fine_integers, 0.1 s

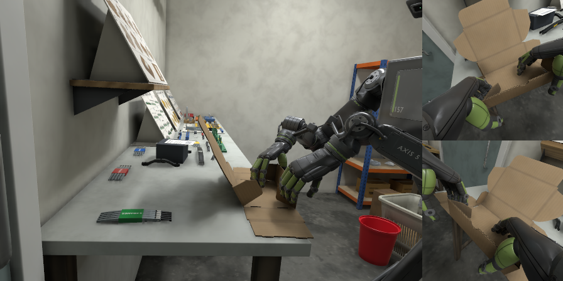R 467 -43 866, -2 34 -94, 94 34 10, 82, tips 15 -1 126, 21 94 126, 4 98 125, -12 100 121, -28 93 108. L 442 92 889, -3 -29 -96, -100 0 4, 49, tips 15 -17 125, 21 -86 125, 4 -75 126, -12 -74 122, -27 -76 109. Base. Camera 722 729 1144, -7 -98 -19, -100 6 5
46658,-4342,86589,-16458,-23882,-3936,8213,1529,-101,12585,2093,9409,12629,446,9815,12490,-1168,9999,12054,-2762,9344,10764,44160,9188,88932,20596,-20384,2655,4873,1537,-1692,12461,2094,-8646,12541,431,-7484,12556,-1227,-7392,12186,-2731,-7628,10928,0,0,0

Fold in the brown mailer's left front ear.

46234,-4362,85510,-16385,-23613,-3421,8251,1529,-278,12482,2092,9471,12577,388,9616,12587,-1267,9100,12155,-2769,9314,10776,44427,9114,88846,20578,-20317,2438,4491,1537,-2093,12461,2127,-8620,12543,380,-7526,12555,-1227,-6839,12185,-2731,-7125,10927,2,0,-4
